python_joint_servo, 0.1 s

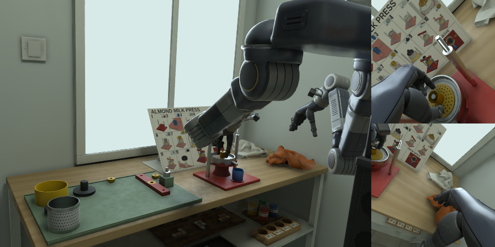R joints 36 27 -2 120 23 -113 -19, 416 -348 222, 0 0 -100, 100 0 0, 96, tips 15 -12 123, 21 106 124, 4 106 125, -13 107 122, -28 104 102. L joints -5 57 -64 64 17 -76 60, 587 -71 107, 1 1 -100, -100 2 -1, 24, tips 15 -20 124, 15 -74 126, 6 -43 73, -10 -41 66, -22 -40 59. Torso joints 574. Base. Camera -409 696 452, 85 -49 -18, -49 -87 6
right.servo_j([0.634, 0.477, -0.032, 2.086, 0.395, -1.975, -0.335])
right.gripper.move(0.096)
right.move_thumb(0.015, -0.012, 0.123)
right.move_index(0.021, 0.106, 0.124)
right.move_middle(0.004, 0.106, 0.125)
right.move_ring(-0.013, 0.107, 0.122)
right.move_little(-0.028, 0.104, 0.102)
left.servo_j([-0.083, 0.999, -1.117, 1.110, 0.296, -1.320, 1.043])
left.gripper.move(0.024)
left.move_thumb(0.015, -0.020, 0.124)
left.move_index(0.015, -0.074, 0.126)
left.move_middle(0.006, -0.043, 0.073)
left.move_ring(-0.010, -0.041, 0.066)
left.move_little(-0.022, -0.040, 0.059)
torso.move(0.574)
base.move(0.000, 0.000, 0.000)

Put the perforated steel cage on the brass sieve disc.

left.servo_j([-0.082, 1.003, -1.115, 1.115, 0.298, -1.327, 1.041])
left.move_middle(0.006, -0.043, 0.074)
left.move_little(-0.021, -0.039, 0.059)
